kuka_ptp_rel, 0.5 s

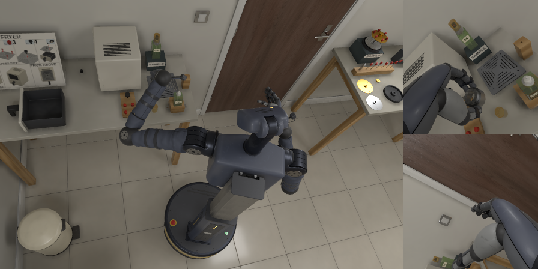R joints 0 22 -11 144 20 -44 107, 465 -95 1172, 44 89 10, 90 -43 -11, 96, tips 15 -12 123, 21 106 124, 4 106 125, -13 107 122, -28 104 102. L joints 3 63 24 126 53 -99 36, 431 450 1097, 1 1 -100, -94 -35 -1, 33, tips 15 -23 124, 24 -71 125, 6 -70 125, -10 -43 56, -22 -42 51. Torso joints 751. Base. Camera -513 317 2351, 49 -9 -87, 15 -97 18

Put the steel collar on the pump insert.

R: PTP_REL {A1 -0.22, A2 -0.01, A3 0.00, A4 0.13, A5 -0.09, A6 0.10, A7 -0.04}
L: PTP_REL {A1 23.03, A2 -5.95, A3 -35.72, A4 1.63, A5 -14.42, A6 -5.69, A7 19.48}
L: GRIP(18.1)
